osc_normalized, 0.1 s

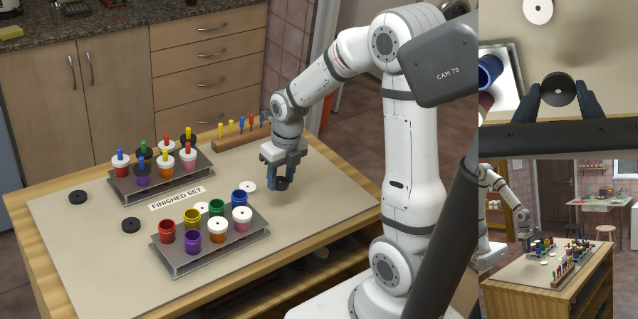R 454 -4 1005, 1 -1 -100, 4 -100 1, 45. Base. Camera -305 631 1815, 66 -44 -61, -53 -85 5

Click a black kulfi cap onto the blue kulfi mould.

[0.036, 0.132, 0.040, 0.000, 0.000, 0.000, 0.36, 0.000, 0.000, 0.000]
